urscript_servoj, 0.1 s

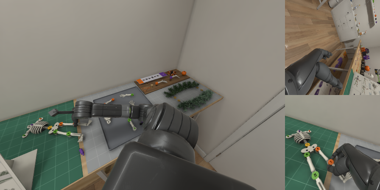R joints 23 41 -26 114 16 -82 84, 504 -269 29, 27 30 -92, 74 -68 0, 11, tips 17 27 124, 16 63 125, 6 45 62, -10 43 56, -22 42 51. L joints -19 33 38 111 21 -44 137, 404 609 102, 100 0 -6, 3 -82 57, 96, tips 15 12 123, 21 -106 124, 4 -106 125, -13 -107 122, -28 -104 102. Torso joints 318. Base. Head -69 41. Camera 31 -78 555, 25 -70 -66, -93 -36 2
servoj([0.4073, 0.7084, -0.4528, 1.9888, 0.2875, -1.4357, 1.4667]) # right
rq_move(225) # right
set_thumb([0.017, 0.027, 0.124]) # right
set_index([0.016, 0.063, 0.125]) # right
set_middle([0.006, 0.045, 0.062]) # right
set_ring([-0.010, 0.043, 0.056]) # right
set_little([-0.022, 0.042, 0.051]) # right
servoj([-0.3273, 0.5739, 0.6630, 1.9298, 0.3606, -0.7615, 2.3941]) # left
rq_move(0) # left
set_thumb([0.015, 0.012, 0.123]) # left
set_index([0.021, -0.106, 0.124]) # left
set_middle([0.004, -0.106, 0.125]) # left
set_ring([-0.013, -0.107, 0.122]) # left
set_little([-0.028, -0.104, 0.102]) # left
set_torso([0.318])
set_base([0.000, 0.000, 0.0000])
set_head([-1.2075, 0.7176])

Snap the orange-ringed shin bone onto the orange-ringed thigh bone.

servoj([0.4097, 0.7471, -0.4214, 2.0267, 0.3465, -1.4488, 1.4389]) # right
rq_move(196) # right
set_thumb([0.016, 0.019, 0.124]) # right
set_index([0.016, 0.073, 0.125]) # right
set_middle([0.006, 0.044, 0.067]) # right
set_ring([-0.010, 0.042, 0.059]) # right
set_little([-0.022, 0.041, 0.054]) # right
